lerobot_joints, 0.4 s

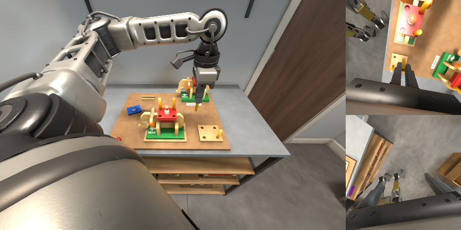R joints -23 126 40 111 -55 89 -141, 368 -285 1159, 0 0 -100, 0 -100 0, 110. L joints 104 55 -92 112 -79 96 11, 403 224 1069, 1 0 -100, 73 69 0, 11. Torso joints 443. Base. Head 44 45. Camera 99 57 1319, 51 49 -71, 69 -72 0
{"right_j1.pos": -22.6, "right_j2.pos": 125.9, "right_j3.pos": 39.9, "right_j4.pos": 110.5, "right_j5.pos": -55.0, "right_j6.pos": 89.0, "right_j7.pos": -140.6, "right_grip.pos": 100, "left_j1.pos": 104.5, "left_j2.pos": 55.1, "left_j3.pos": -91.8, "left_j4.pos": 112.0, "left_j5.pos": -78.7, "left_j6.pos": 95.8, "left_j7.pos": 10.9, "left_grip.pos": 10, "t1.pos": 443.0, "forward.pos": 0.0, "left.pos": 0.0, "turn_left.pos": 0.0, "pan.pos": 44.0, "tilt.pos": 44.9}

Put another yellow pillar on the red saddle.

{"right_j1.pos": -22.6, "right_j2.pos": 125.9, "right_j3.pos": 39.9, "right_j4.pos": 110.5, "right_j5.pos": -55.0, "right_j6.pos": 89.0, "right_j7.pos": -140.5, "right_grip.pos": 100, "left_j1.pos": 111.2, "left_j2.pos": 70.3, "left_j3.pos": -86.0, "left_j4.pos": 122.9, "left_j5.pos": -70.3, "left_j6.pos": 105.8, "left_j7.pos": 9.2, "left_grip.pos": 0, "t1.pos": 443.0, "forward.pos": 0.0, "left.pos": 0.0, "turn_left.pos": 0.0, "pan.pos": 44.0, "tilt.pos": 44.9}
